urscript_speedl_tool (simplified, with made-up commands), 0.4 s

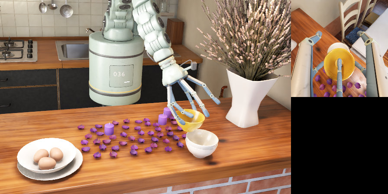R 210 530 1040, 51 81 -28, -86 48 -18, 98, tips 0 -100 191, 95 -31 192, 34 47 192, -4 5 191, -57 -18 192. Camera 690, 3 41 91, 100 -7 0

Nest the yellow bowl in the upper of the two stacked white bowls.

speedl(in_tool([0.024, -0.037, 0.043, 0.00, 0.00, 0.00]), a=5)
rq_move(140)
set_thumb([0.000, 0.000, 0.000])
set_index([0.000, 0.000, 0.000])
set_middle([0.000, 0.000, 0.000])
set_ring([0.000, 0.000, 0.000])
set_little([0.000, 0.000, 0.000])
